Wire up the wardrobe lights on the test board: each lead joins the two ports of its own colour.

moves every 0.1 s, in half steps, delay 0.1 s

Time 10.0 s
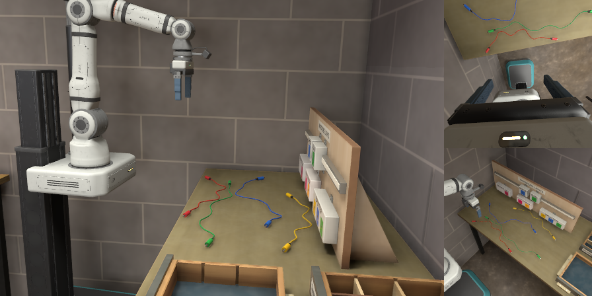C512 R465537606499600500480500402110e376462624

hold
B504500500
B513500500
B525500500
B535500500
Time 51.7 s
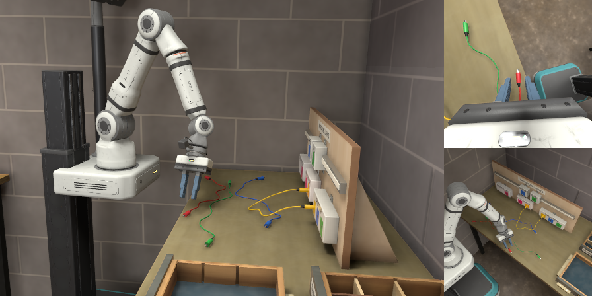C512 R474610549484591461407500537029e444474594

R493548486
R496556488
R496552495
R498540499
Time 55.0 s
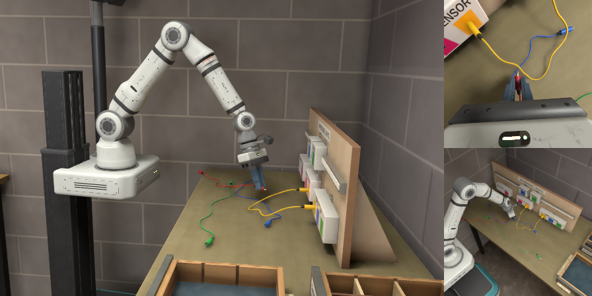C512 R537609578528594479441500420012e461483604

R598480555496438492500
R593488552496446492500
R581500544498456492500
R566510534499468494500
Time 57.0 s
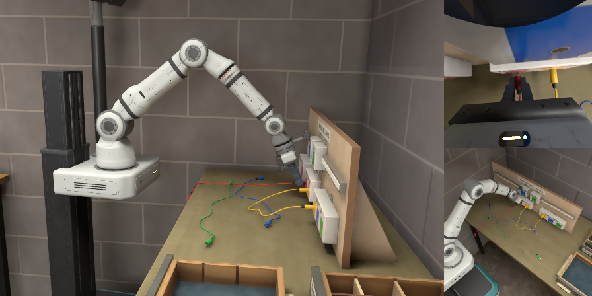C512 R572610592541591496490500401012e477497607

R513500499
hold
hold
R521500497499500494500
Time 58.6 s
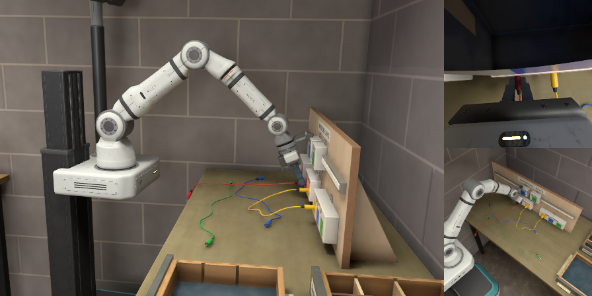C512 R574610592542591496490500401012e478498606

hold
hold
R497500501499500502514
hold
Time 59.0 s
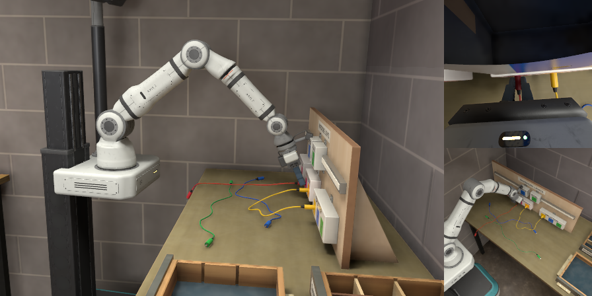C512 R574610592542591496490500401012e478497607

R498500499
hold
R500498500
hold
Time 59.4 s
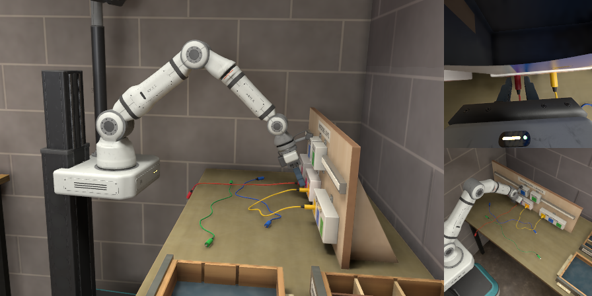C512 R574610592541591495490500401026e478498607

hold
hold
hold
hold
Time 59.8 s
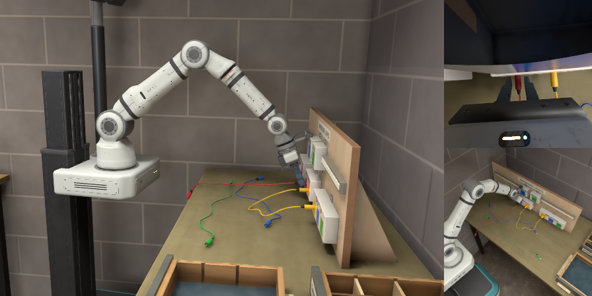C512 R574610592541591495490500401026e478498607

R489480502500494500500
R476460508500486500500
R454448515501472503500
R439452524499456504500
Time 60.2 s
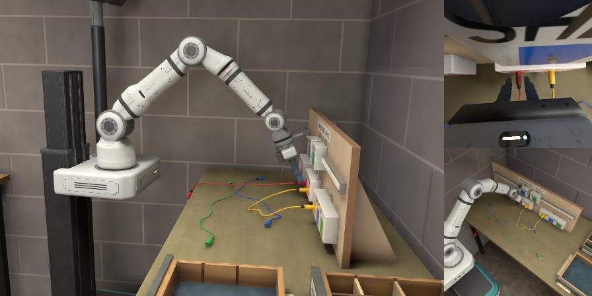C512 R571605593542591498496500400026e475495607

R431466531498444506500
R428478536498438506500
R427490538498436506500
R428498536498434506500
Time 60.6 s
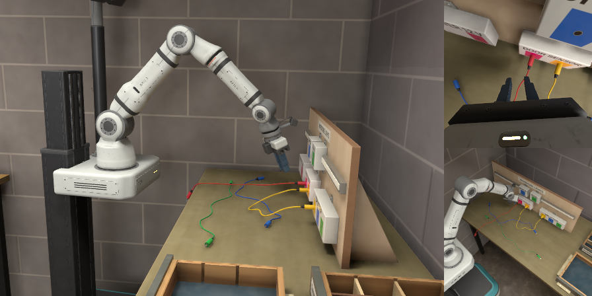C512 R557598599536592512533499406026e466486606

R431502536497434508500
R431504536496434507500
R429502535495436504500
R426502533495436504500
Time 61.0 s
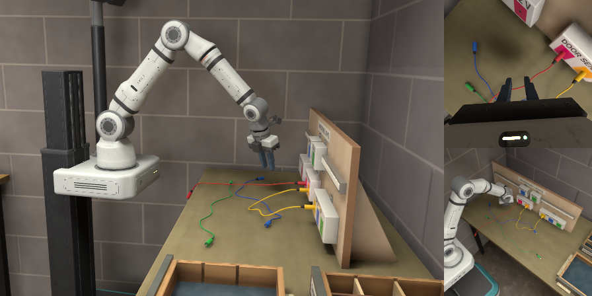C512 R542599606524594524571500430026e461482606

R427502531495436504500
R430504530495434504500
R429506528493434503500
R427504526493436503500
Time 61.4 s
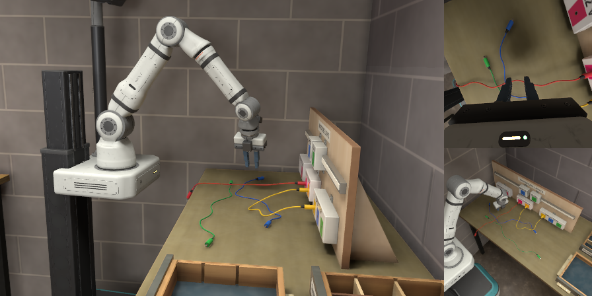C512 R528599612510595529595500468026e456479608

R427504526493436503500
R429504525494436501500
R430504523493436500500
R429504520493436500500
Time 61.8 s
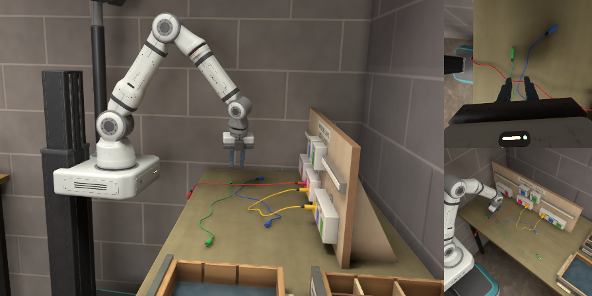C512 R513600617497597526599500512026e452476611

R429504520494436498500
R429506520494436498500
R429510520494436498500
R432514520495436497500
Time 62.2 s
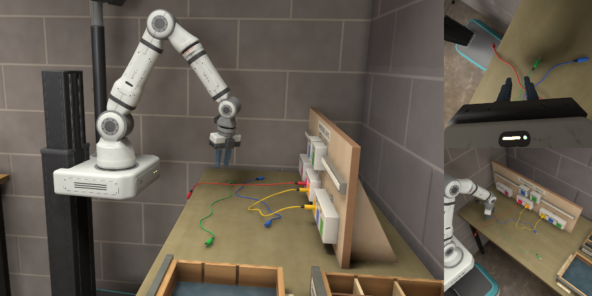C512 R499601621488598518584500554026e447473615

R437522519495440497500
R447528515497446498500
R463536512497460498500
R481536504498476499500
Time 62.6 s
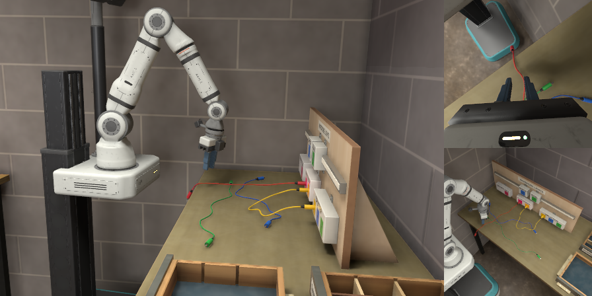C512 R487606624485598510556500583026e443471618

R493524500
hold
hold
hold
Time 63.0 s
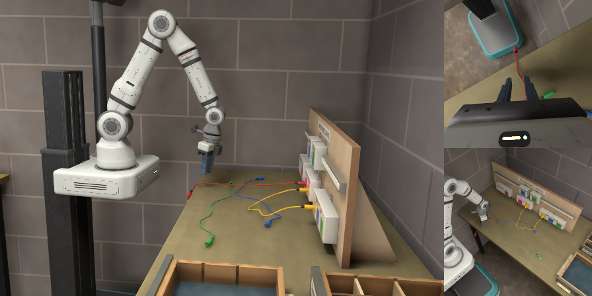C512 R486610624485598508550501586026e446472619

R493516507500496500500
R488536511500494500500
R488550511
R497552505
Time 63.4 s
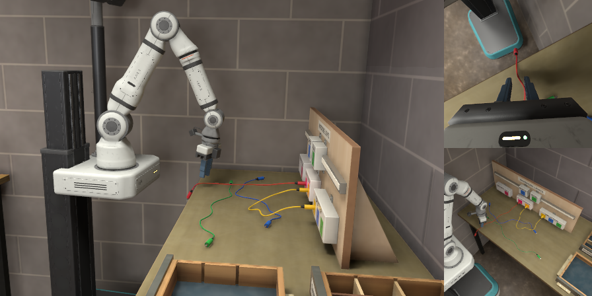C512 R484614626484598508548501588026e449473620

R499544502
R500532500
R500516500
hold
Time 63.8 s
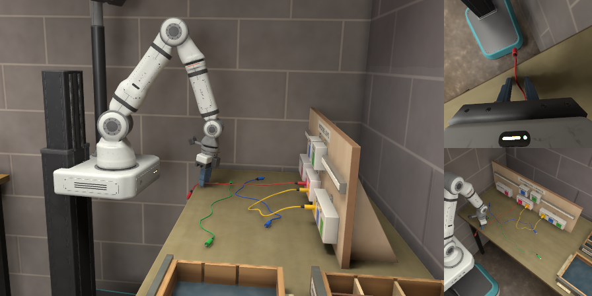C512 R484623626484598508548501588026e457478620

hold
R500498500501498498474
hold
R498500499500500500500
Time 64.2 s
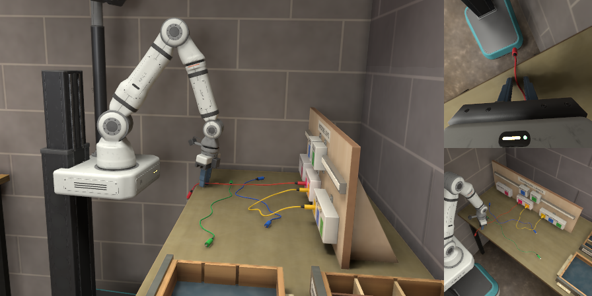C512 R484623626485598508547500588019e457479620

hold
R500500500
hold
hold
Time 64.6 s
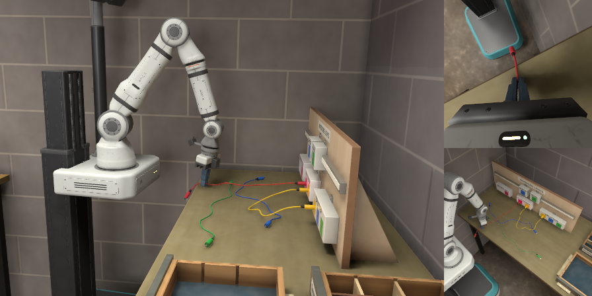C512 R484623626485598508548500588002e457479620

hold
R500478500
R503454499
R504434498
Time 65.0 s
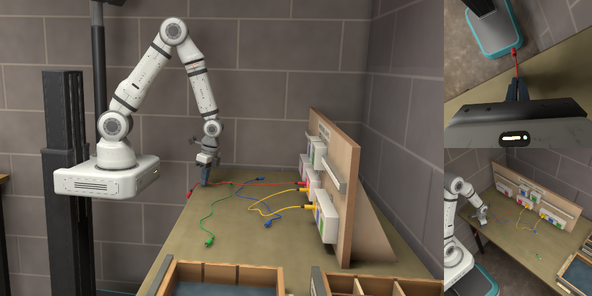C512 R484620626485598508548500588002e456478620

R506430499
R511428498500502500500
R513426499500506500500
R517428497500510500500
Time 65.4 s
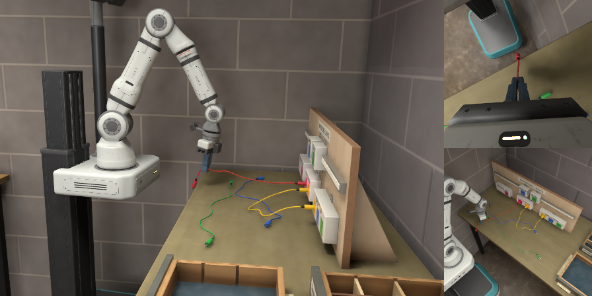C512 R486606626485599508549500587002e444471620

R524432497502514501500
R539444495502522501500
R555460496500532500500
R567480496500542500500
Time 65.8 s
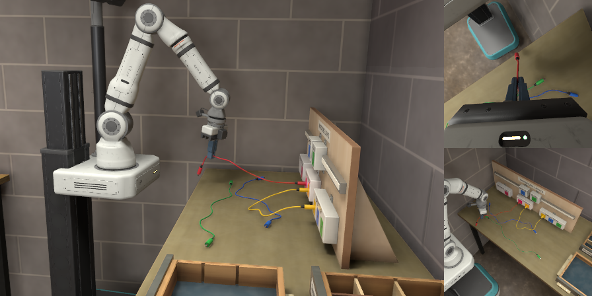C512 R492594625486598510559500581002e436468619

R574494496500546500500
R575502495500546500500
R575502495500546500500
R575500495500548500500
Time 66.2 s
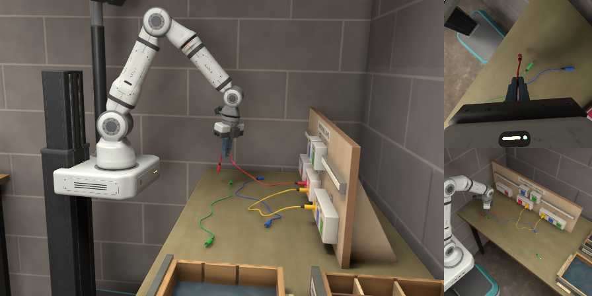C512 R506592624490598514581500559002e443470618

R575500495501548498500
R575502495501546498500
R575504495500546500500
R573510488500546500500
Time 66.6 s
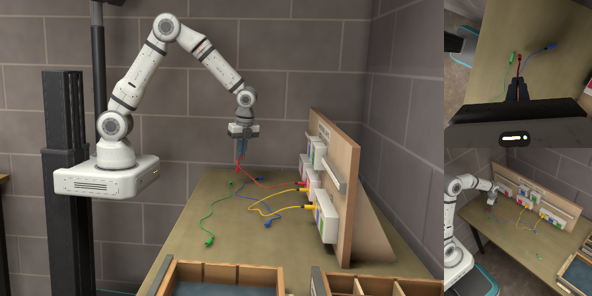C512 R521593624495598517596500529002e451475617

R565520481500542500500
R549536473501534498500
R532550466499526497500
R519558460498518499500
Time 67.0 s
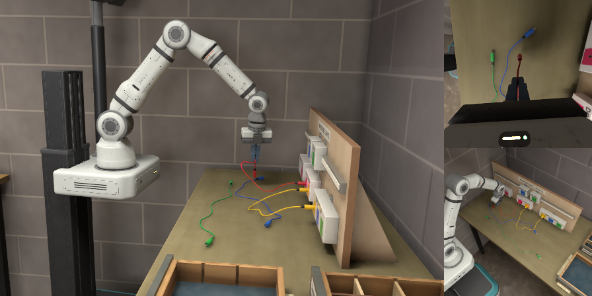C512 R533598620499598518600501503002e460481615

R511558457500514500500
R506556458500512500500
R500554460500510500500
R497552465498508499500
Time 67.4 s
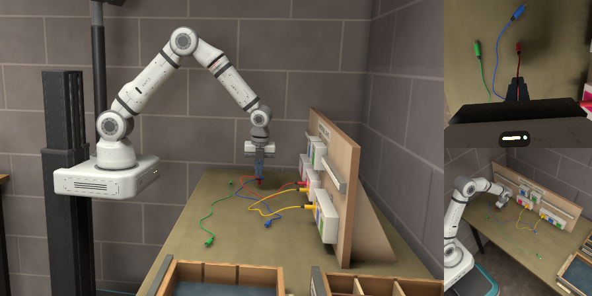C512 R536610611501598518600500492002e467487611

R498550470498506499500
R499544480500504500500
R498538489
R501522496
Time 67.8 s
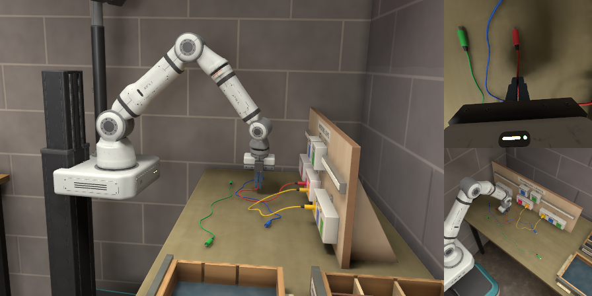C512 R535619606502598517599500489002e472492607

hold
hold
R497498501
hold
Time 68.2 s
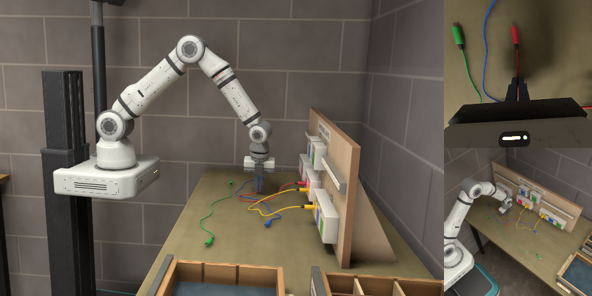C512 R536621606502598517599500489002e474493606

R500500500500500500527
R500500500
hold
hold
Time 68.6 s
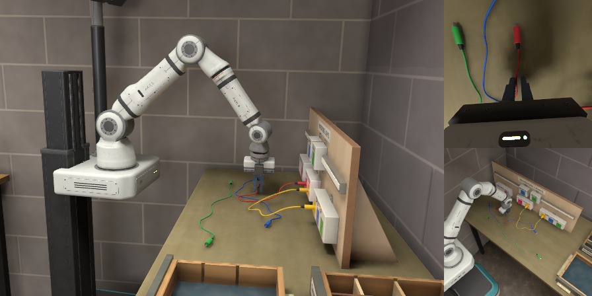C512 R535621606502598517599500489016e474493606

hold
hold
R500490500
R499468502
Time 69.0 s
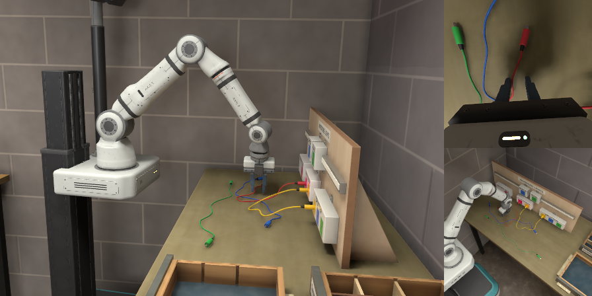C512 R535621606502598517599500489029e474493606

R503452514506500499500
R505448539514500497500
R510460564524500497500
R512476580529498495500
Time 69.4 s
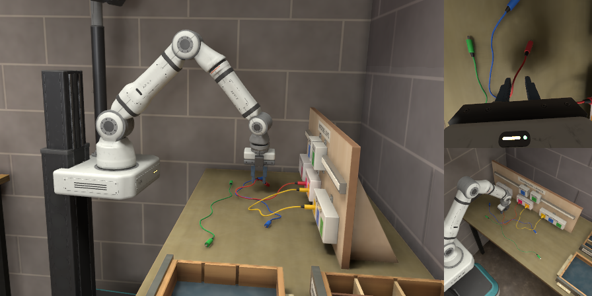C512 R536612611503597523599500489029e470490607

R513490578529498495500
R511496563524500497500
R507498540516500498500
R502498518
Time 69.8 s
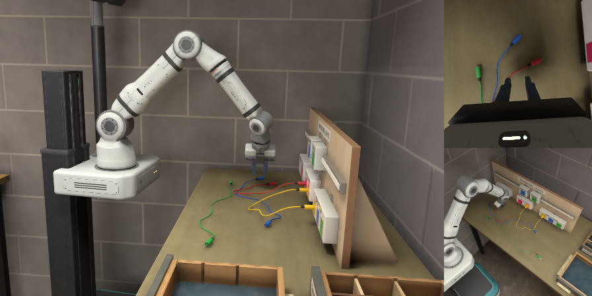C512 R538610625505592540599500489029e471490610

hold
hold
hold
R505496503500514500500
R509492508500526500500
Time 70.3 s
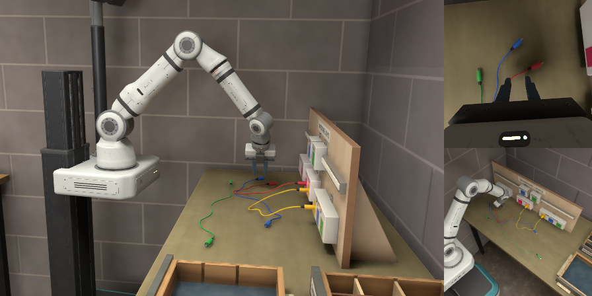C512 R538610626505591542599500489029e471490610

R511488512499536502500
R514486512499538502500
R516486513497542501500
R517486514497546501500
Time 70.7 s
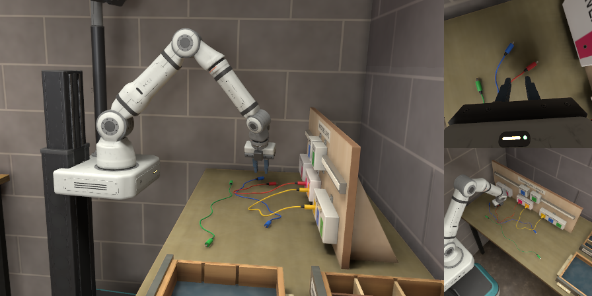C512 R541608628513591539595500468029e469488612

R520484513497552501500
R523482513496554502500
R521486512498548503500
R519488510499542502500
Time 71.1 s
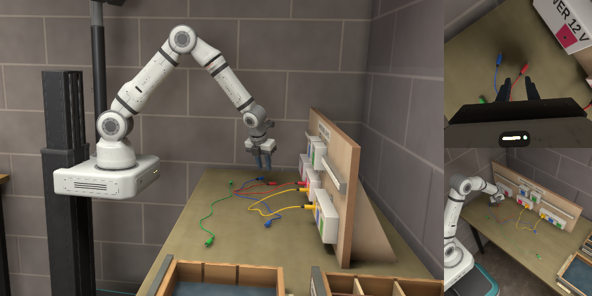C512 R544606631524592530578500438029e465484616

R518496509499544502500
R518502509498548503500
R514516507498552503500
R511526502498550503500
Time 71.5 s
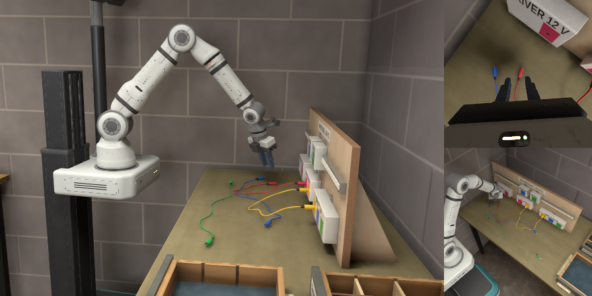C512 R548604633530593520555500417029e464484620

R506530499499542504500
R503524499501530503500
R501514498500516500500
R498506499
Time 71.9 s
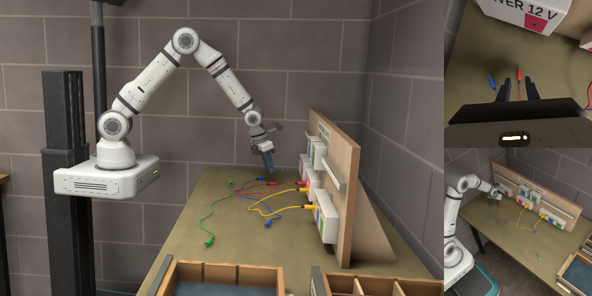C512 R550610633532594510529500404029e467486623

hold
hold
hold
R509518501500502500500
R515538503500504500500
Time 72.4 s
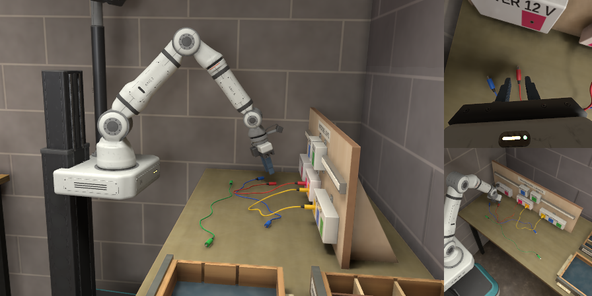C512 R550610633533594509527500404029e467486623

R515554503
R509554501500502500500
R503542499
R500530500
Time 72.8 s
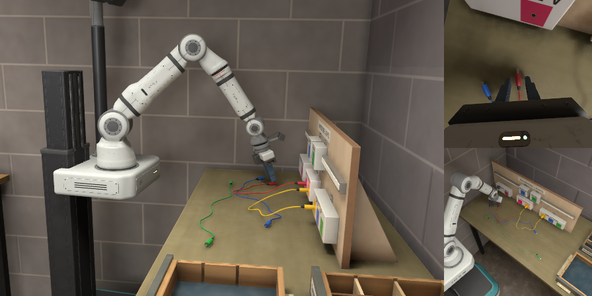C512 R552619633533594509525500403029e473492624

R500514500
hold
hold
R502500501499500502470
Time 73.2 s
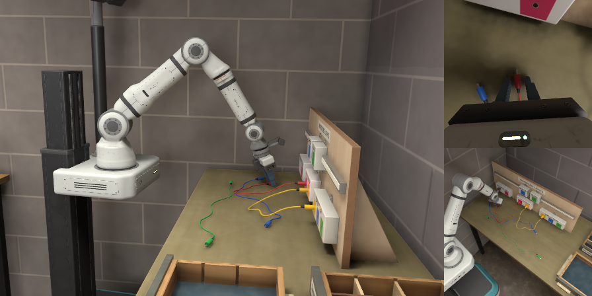C512 R552623633533594509525500403029e475494624

hold
R502500501500500500500
hold
hold
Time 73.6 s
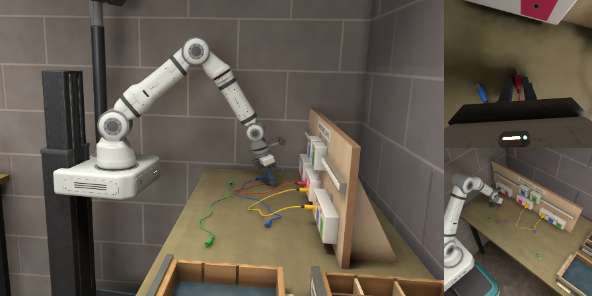C512 R553623634533594508525500403016e476494624

hold
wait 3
R503476492
R508452484500502500500
R513430480500506500500
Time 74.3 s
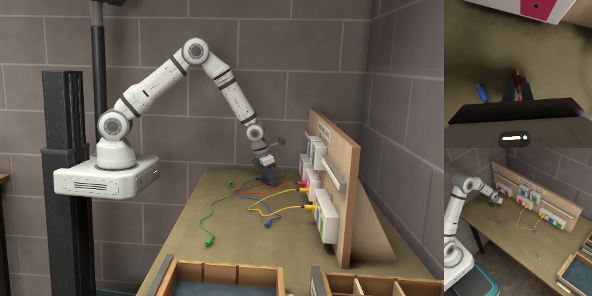C512 R553622633533594508525500403012e475494624

R515426484500512500500
R522440500500520500500
R523462513500528500500
R528476512500532500500
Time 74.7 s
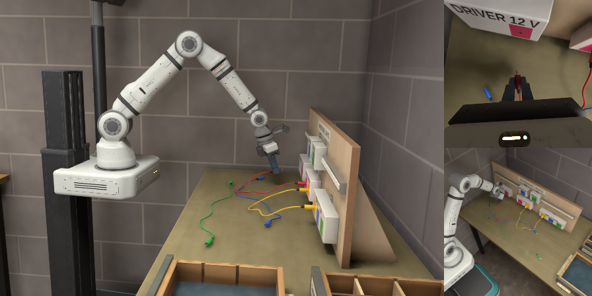C512 R556609630534594506517500401012e469488623

R535480501500532500500
R544494498500528500500
R551512503500522500500
R548526508500514500500
